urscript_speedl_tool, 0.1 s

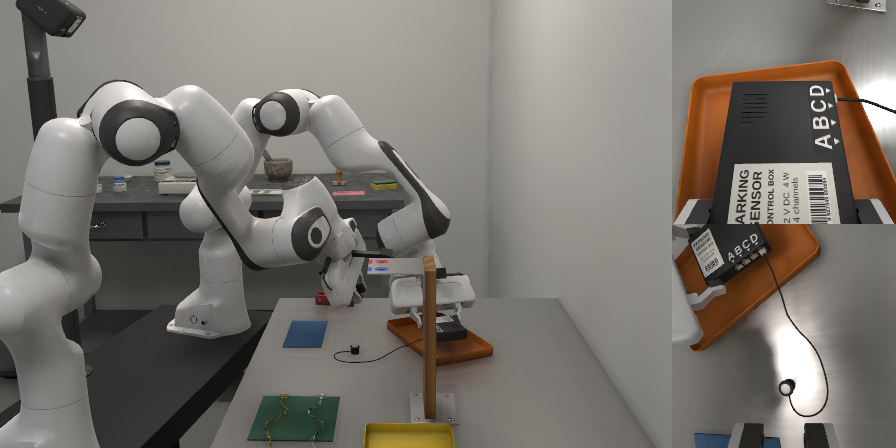R 35 496 1517, 41 88 22, -23 34 -91, 22. L 219 607 1631, 16 61 -77, -98 0 -20, 70. Camera 1457, -1 22 97, 100 3 0

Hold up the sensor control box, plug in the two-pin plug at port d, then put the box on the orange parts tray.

speedl(in_tool([0.000, 0.000, 0.000, 0.00, 0.00, 0.00]), a=5) # right
rq_move(185) # right
speedl(in_tool([-0.018, -0.001, 0.020, 0.01, -0.01, -0.06]), a=5) # left
rq_move(65) # left
